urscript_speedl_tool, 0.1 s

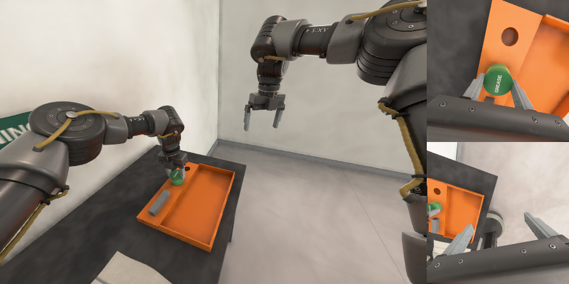R 183 241 492, 0 100 0, 98 0 19, 110. L -168 472 460, 0 100 0, 96 0 -29, 56. Base. Camera 543, 0 54 84, 100 0 0

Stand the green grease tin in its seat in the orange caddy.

speedl(in_tool([0.000, 0.000, 0.000, 0.00, 0.00, 0.00]), a=5) # right
rq_move(0) # right
speedl(in_tool([0.000, 0.001, 0.014, 0.00, 0.00, 0.00]), a=5) # left
rq_move(149) # left
set_base([0.000, 0.000, 0.00])
